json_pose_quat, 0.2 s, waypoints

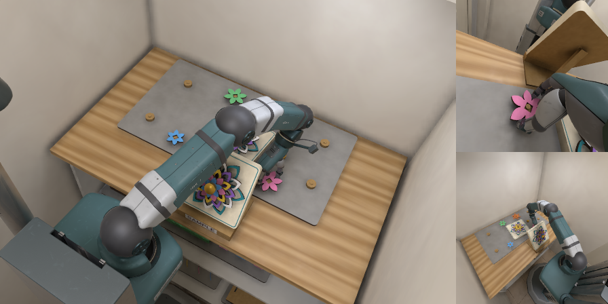R 536 -149 29, -10 -15 -98, -88 47 1, 34, tips 14 12 125, 15 79 126, 6 43 75. Base. Camera -218 -365 1209, 53 26 -81, 52 -85 7
{"arm": {"position": [0.536, -0.149, 0.029], "rotation": [0.081, 0.514, -0.853, 0.041], "gripper": 0.034, "thumb": [0.014, 0.012, 0.125], "index": [0.015, 0.079, 0.126], "middle": [0.006, 0.043, 0.075]}, "base": [0.000, 0.000, 0.000]}

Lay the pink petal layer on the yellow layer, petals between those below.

{"arm": {"gripper": 0.018, "thumb": [0.015, 0.019, 0.124], "index": [0.016, 0.070, 0.124], "middle": [0.006, 0.043, 0.072]}, "base": [0.000, 0.000, 0.001]}
